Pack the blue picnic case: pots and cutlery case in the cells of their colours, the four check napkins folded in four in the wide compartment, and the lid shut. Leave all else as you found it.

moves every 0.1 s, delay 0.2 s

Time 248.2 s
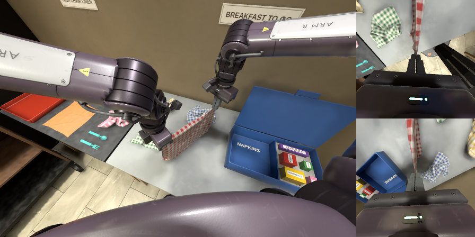C553 R543604343500600499438500578002e594514293 L483604295500600500562500422002e416506277 E492552

R508514487 L508514487
R508514487e512513498 L508514487
R508514486e514517498 L508514487
R509514487 L509515487
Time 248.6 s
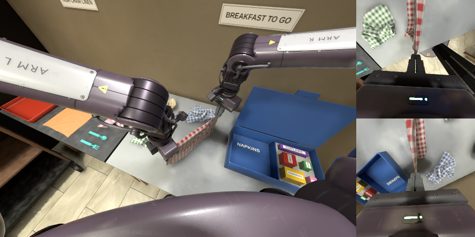C553 R547611337500600499438501579002e600517291 L488611290500600500562500422002e421509282 E492552

R509514487 L509515487
R508514487 L508514487
R508514487 L507514487
R508514487e512513495 L508515487
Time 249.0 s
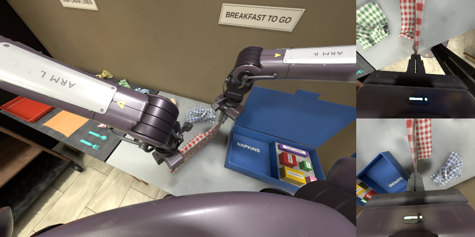C553 R551617332500600499438501578002e605523289 L492618285500600500562500422002e427512286 E492552

R508514487e513517495 L508514487
R509514487 L509514487
R509514487 L509514487
R508514486e510514493 L508514487
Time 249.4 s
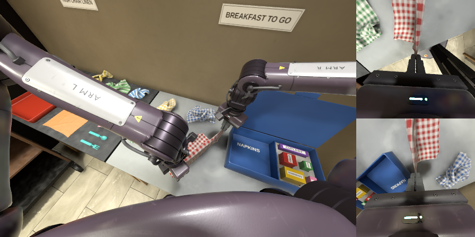C552 R555624327500600499438500578002e611529286 L496625280500600500562500422002e434516290 E492552

R508514486e511518492 L508514487e517508505
R508513487 L508515487e519507504
R508514487 L508514488e517511505
R508514487e509514491 L506510490e511509504
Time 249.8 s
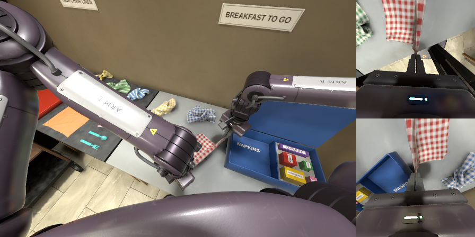C552 R559631321500600499438501578002e616535283 L500631274500600500562500422002e442520293 E492552

R508513488e509516490 L502504495
R505507492e505510494
R500501497
hold
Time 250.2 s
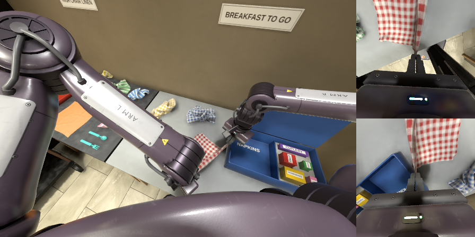C552 R563637316500600499438501578002e619541278 L503636271500600500562500422002e447524294 E492552

hold
hold
hold
R500499499
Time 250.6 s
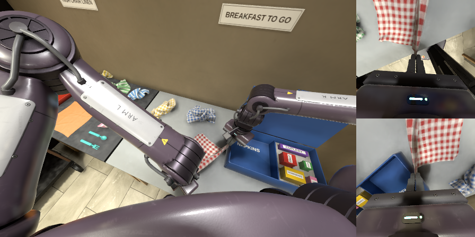C552 R563638316500600499438501578002e620542278 L503636271500600500562500422002e447523294 E492552

R500500499
L499500500
hold
hold
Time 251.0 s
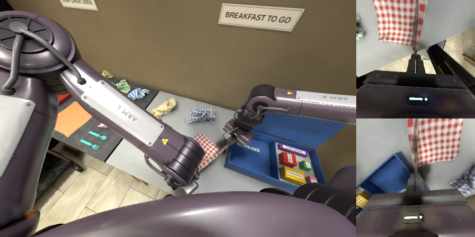C552 R564638316500600499438501578002e620542278 L503636271500600500562500422002e447523294 E492552

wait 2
R495501505 L496503502
R490504510 L493507506
R488505512501500500500 L491509509
R489504512e491504514 L491509509
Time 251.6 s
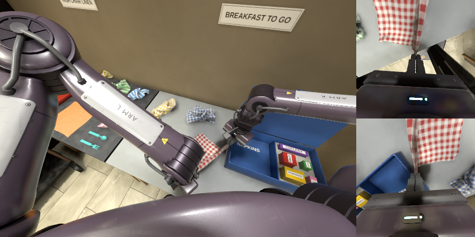C552 R563639317500600499438501579002e619542280 L502636272500600500562500422002e446524295 E492552

R489504511 L492509508
R490506510 L492509507
R491507510 L492509508
R491508510 L491509509
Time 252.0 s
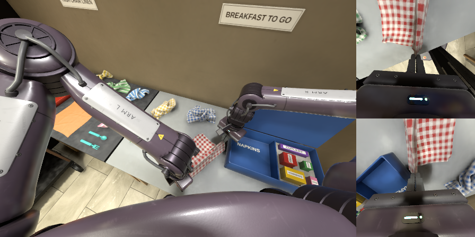C553 R558641322500600500438500579002e615542286 L499641276500600500562500422002e444526295 E492552

R491508510 L491509509
R492509509 L492510509
R492509509 L492510509
R492509508e492511510 L492509508e495502501
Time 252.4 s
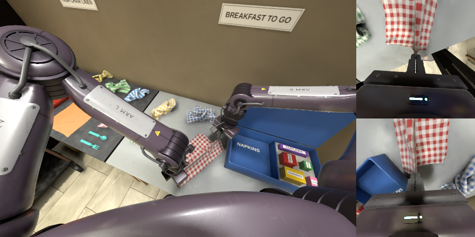C553 R554645327500600500438500579002e610542292 L495645280500600500562500422002e441528296 E492552

R492509508 L492509508e495502501
R492510508 L492510508e496503501
R492510507 L493511507e495506502
R493510506 L493510507
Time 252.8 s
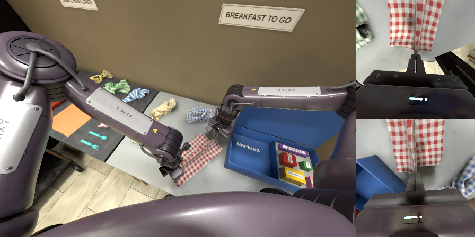C553 R551650331500600500438500578002e606546296 L492650284500600500562500422002e439530296 E492552

R494510506 L494510506e491513503
R495510506 L494511506e489518503
R494511505 L494512505e492515502
R494511505 L494511505e493511502
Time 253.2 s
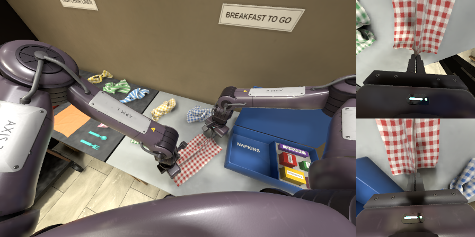C553 R548655335500600500438500579002e602548300 L489655288500600500562500422002e436534297 E492552

R495510505 L495510505e490513502
R495509505 L495510505e489517501
R496506502 L496507502
R498501500
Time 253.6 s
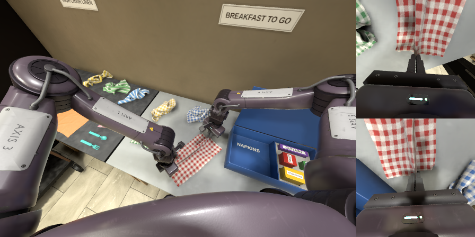C553 R546660338500600500438500579002e598551303 L487660291500600500562500422002e433541298 E492552

L500499499
hold
hold
hold
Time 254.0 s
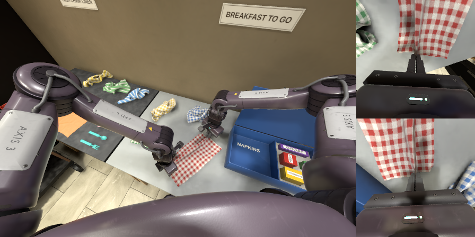C553 R545662339500600500438500579002e597551304 L486662291500600500562500422002e431543298 E492552

R500503499 L499503499500500499500
R501507498500499500500 L500507498
R501508497 L500509498
R500508498 L501508498e499512501
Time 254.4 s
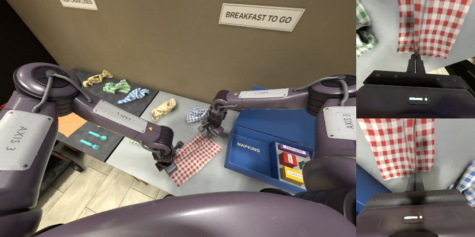C553 R545662339500600500438500579002e597552304 L486662292500600500562500422002e431543298 E492552

R500508498 L501508498e494516500
R500507498 L499508499501500500500e496514500
R500504498 L498506498e499508500
Le499504500
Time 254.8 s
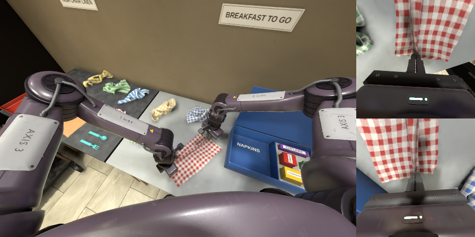C553 R546666338500600500437500578002e596553304 L487666291501600500562500422002e430548298 E492552

hold
hold
hold
hold
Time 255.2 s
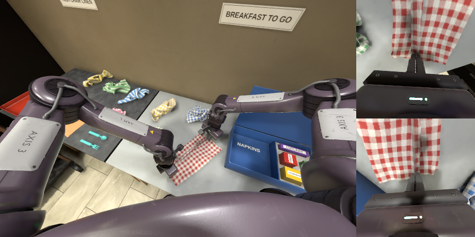C553 R546667338500600500437500578002e596554304 L487667291500600501562500422002e430551298 E492552

R499500499
R499501499
R500501499 L499501499
hold
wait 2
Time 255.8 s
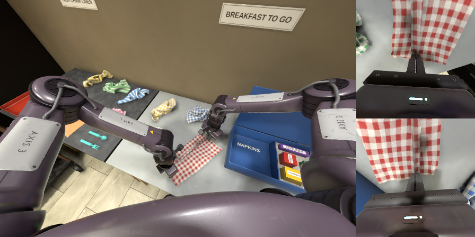C553 R546668338500600500437500578002e596554304 L487667291500600501562500422002e430551298 E492552

R498500501500500500532 L498500501500500500532
R496500504 L496500504
R494500505 L494500506
R494500506 L493500507
R495500504 L495500505
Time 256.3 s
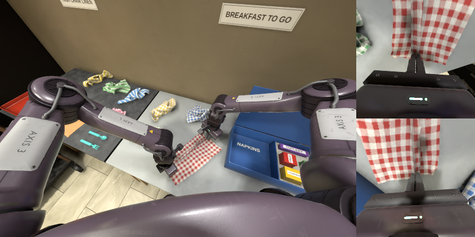C552 R545668339500600500437500578002e595554305 L486667292500600501562500422002e429551298 E492552

R498500501 L498500501
hold
hold
hold
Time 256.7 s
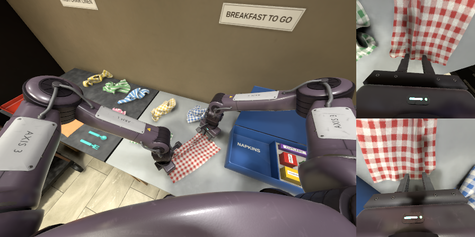C553 R544668341500600500437500578034e594555306 L485668294500600501562500422034e428550298 E492552

hold
R499489499500500500506 L499489499500500500506
R499479498 L499478499
R497475497 L498475500
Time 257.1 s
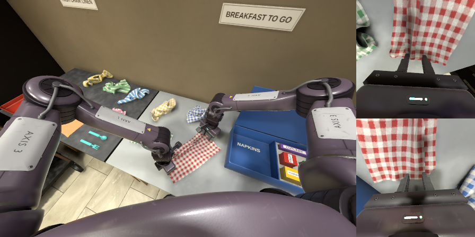C553 R544667341500600500437500578034e593555306 L485667294500600500562500422034e428550298 E492552

R493477494501501500500 L496478500500501500500e493483497
R485482487500507499500 L492483502500507500500e492483496
R478487481500514499500 L489487505500514499500e491485495
R473490477500517500500 L486490506500517500500
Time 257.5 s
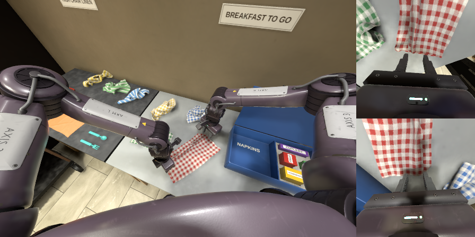C553 R541657339499600501439499579040e596551305 L483657295500600501560500420040e424544297 E492552

R470491474500517500500 L485492507500517500500
R470492473500517500500 L485493506500516500500
R470492474500517500500e482501510 L485492506500517500500e487494494
R470492474499517500500e480500510 L485492506500517500500e483499493
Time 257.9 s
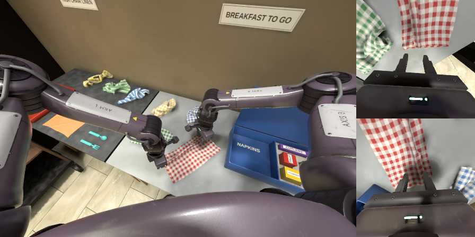C553 R530653329500600500461500592040e593551306 L478653298501600500538500408040e420537294 E492552

R470492474500517500500 L485493507500516500500e485497493
R470492473500517500500 L485493507500516500500
R470492473500517500500 L485492507500517500500
R470492474500517500500e470495510 L486492506500517500500e495495495
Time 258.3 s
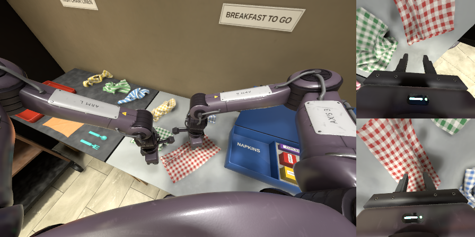C553 R517650318500600501486499599040e585552310 L471650301501600500513500401040e414535291 E492552

R470492474500517500500e467490509 L486492507501517500500e489497493
R470492474500517500500e465488508 L485492506501517500500e485500491
R470492473499517500500e466492506 L485492506500516500500e486498491
R471491474499517500500e466494504 L485492507500516500500e488499492
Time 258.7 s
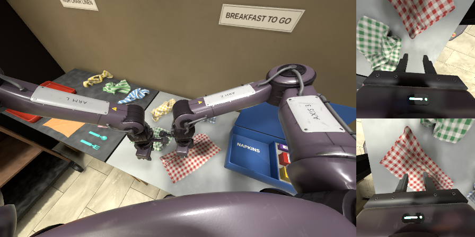C553 R503647306500600501513499599040e572550315 L465647304501600500487500401040e409532288 E492552

R474493476500516500500e466491502 L487493506500515500500e486503492
R484496485500510500500e479492500 L493495503500510500500e492504496
hold
hold
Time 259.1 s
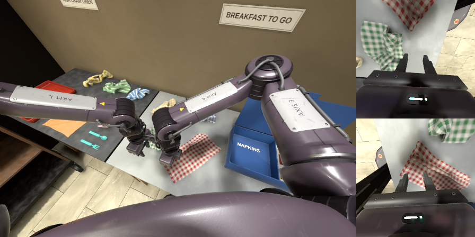C553 R492644295501600500536500593040e557546316 L459643307501600500464500407040e403531283 E492552

hold
R501499499
hold
B500500497
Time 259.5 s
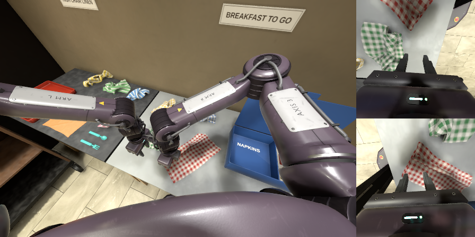C553 R491644295501600500537500593040e554545316 L458644307501600500463500407040e402532283 E492552

B502501487
B503501472
B505502458
B506502447
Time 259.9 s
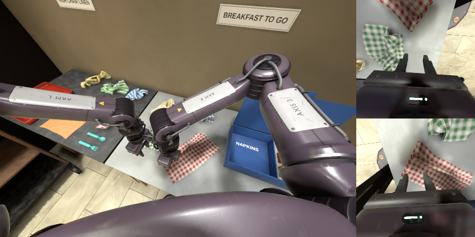C552 R491643295501600500537500593040e554546317 L459643308501600500463500407040e402532282 E492552

B507502439
B508502433
B509503430
B508503430
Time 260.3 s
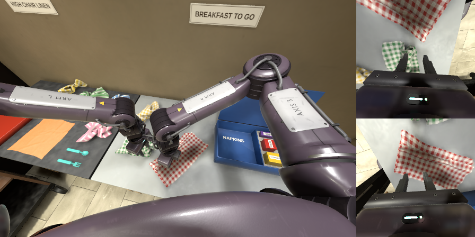C553 R491644295501600500537500593040e552545317 L459644308501600500463500407040e401532280 E492552

B507502432
B507502439
B506502448
B505502459
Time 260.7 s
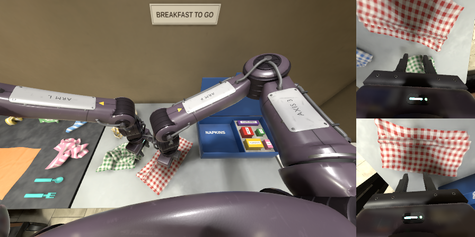C553 R491644295501600500537500593040e553545317 L459644307501600499463500407040e401532280 E492552

B503501472
B502500486
hold
hold
